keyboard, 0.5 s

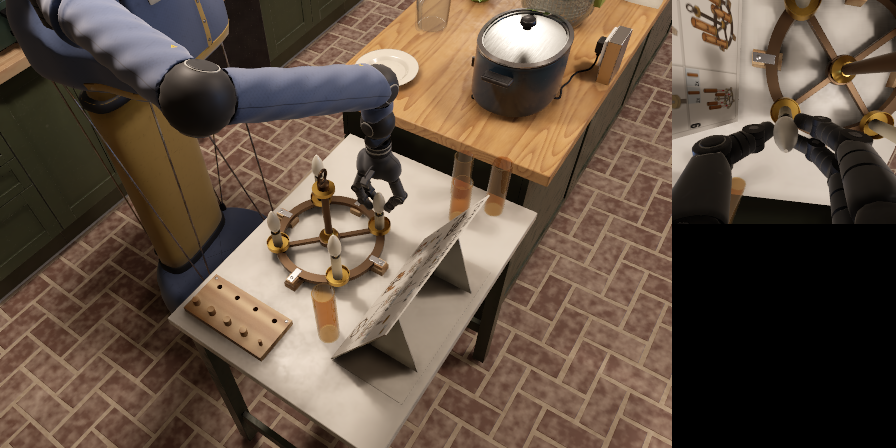R 36 1124 1008, 1 100 0, -86 1 51, 21, tips 0 -23 177, 15 22 178, -15 19 178. Base. Camera 1255, -5 77 64, 100 7 0

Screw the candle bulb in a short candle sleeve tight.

> a1 s2 e53 x15
